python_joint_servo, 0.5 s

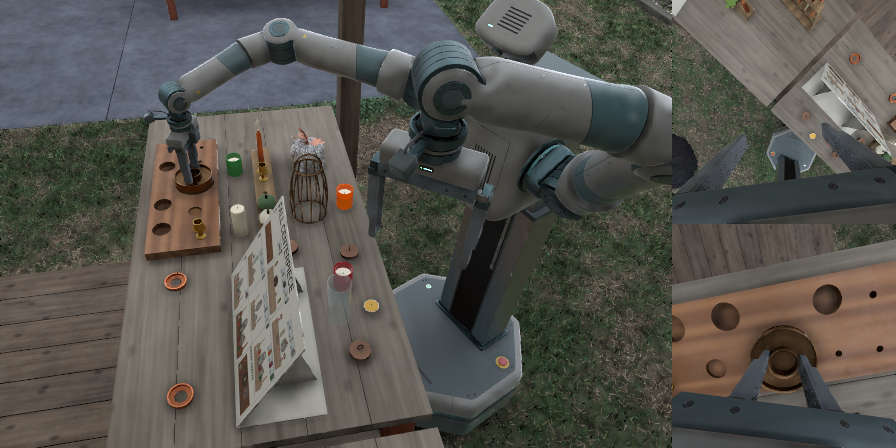R joints 101 61 -120 67 -75 73 -136, 645 -591 66, 0 0 -100, -67 -74 0, 50. L joints 151 30 -129 76 -44 103 -118, 582 319 520, 0 0 -100, 50 -87 -1, 128. Torso joints 684. Base. Camera 980 686 1065, -41 -59 -70, -83 55 2
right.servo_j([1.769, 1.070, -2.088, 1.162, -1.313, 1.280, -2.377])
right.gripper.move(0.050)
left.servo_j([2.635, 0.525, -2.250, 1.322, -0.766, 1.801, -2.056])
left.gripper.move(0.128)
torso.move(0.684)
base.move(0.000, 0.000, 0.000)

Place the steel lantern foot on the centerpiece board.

right.servo_j([1.720, 1.061, -2.082, 1.150, -1.313, 1.240, -2.381])
right.gripper.move(0.040)
left.servo_j([2.635, 0.525, -2.249, 1.323, -0.765, 1.801, -2.056])
